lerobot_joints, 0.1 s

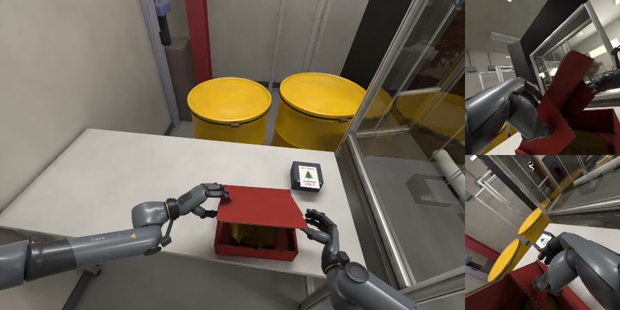R joints -11 59 -40 124 130 39 8, 463 -182 166, 69 70 -20, 67 -72 -20, 36, tips 17 21 124, 26 73 125, 6 73 125, -15 73 121. L joints 16 65 -66 110 36 27 26, 462 84 191, 22 -74 -64, -56 44 -71, 40, tips 16 -18 123, 26 -76 125, 6 -74 124, -15 -69 121. Torso joints 813. Base. Head 7 46. Camera 130 9 769, 69 8 -72, 12 -99 0
{"right_j1.pos": -11.0, "right_j2.pos": 58.6, "right_j3.pos": -39.6, "right_j4.pos": 123.7, "right_j5.pos": 129.6, "right_j6.pos": 39.0, "right_j7.pos": 7.9, "right_grip.pos": 37, "right_thumb_x.pos": 16.6, "right_thumb_y.pos": 20.7, "right_thumb_z.pos": 123.6, "right_index_x.pos": 25.9, "right_index_y.pos": 72.7, "right_index_z.pos": 124.9, "right_middle_x.pos": 5.6, "right_middle_y.pos": 73.0, "right_middle_z.pos": 124.6, "right_ring_x.pos": -14.9, "right_ring_y.pos": 73.1, "right_ring_z.pos": 121.2, "left_j1.pos": 15.9, "left_j2.pos": 65.1, "left_j3.pos": -65.5, "left_j4.pos": 109.9, "left_j5.pos": 36.1, "left_j6.pos": 26.6, "left_j7.pos": 25.8, "left_grip.pos": 42, "left_thumb_x.pos": 16.5, "left_thumb_y.pos": -18.1, "left_thumb_z.pos": 123.1, "left_index_x.pos": 26.2, "left_index_y.pos": -75.8, "left_index_z.pos": 124.6, "left_middle_x.pos": 5.6, "left_middle_y.pos": -74.3, "left_middle_z.pos": 124.1, "left_ring_x.pos": -14.6, "left_ring_y.pos": -69.2, "left_ring_z.pos": 121.1, "t1.pos": 813.1, "forward.pos": 0.0, "left.pos": 0.0, "turn_left.pos": 0.0, "pan.pos": 6.8, "tilt.pos": 45.8}

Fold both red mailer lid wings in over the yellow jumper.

{"right_j1.pos": -11.0, "right_j2.pos": 58.2, "right_j3.pos": -40.0, "right_j4.pos": 123.2, "right_j5.pos": 129.6, "right_j6.pos": 38.9, "right_j7.pos": 7.8, "right_grip.pos": 41, "right_thumb_x.pos": 16.4, "right_thumb_y.pos": 17.9, "right_thumb_z.pos": 123.9, "right_index_x.pos": 25.7, "right_index_y.pos": 73.1, "right_index_z.pos": 124.9, "right_middle_x.pos": 5.6, "right_middle_y.pos": 72.8, "right_middle_z.pos": 124.5, "right_ring_x.pos": -14.8, "right_ring_y.pos": 73.0, "right_ring_z.pos": 121.2, "left_j1.pos": 14.1, "left_j2.pos": 63.9, "left_j3.pos": -64.7, "left_j4.pos": 109.1, "left_j5.pos": 35.8, "left_j6.pos": 27.8, "left_j7.pos": 23.1, "left_grip.pos": 40, "left_thumb_x.pos": 17.2, "left_thumb_y.pos": -18.7, "left_thumb_z.pos": 123.2, "left_index_x.pos": 26.0, "left_index_y.pos": -75.0, "left_index_z.pos": 124.6, "left_middle_x.pos": 5.6, "left_middle_y.pos": -73.7, "left_middle_z.pos": 124.2, "left_ring_x.pos": -14.9, "left_ring_y.pos": -69.1, "left_ring_z.pos": 121.1, "t1.pos": 813.0, "forward.pos": 0.0, "left.pos": 0.0, "turn_left.pos": 0.0, "pan.pos": 6.8, "tilt.pos": 45.8}
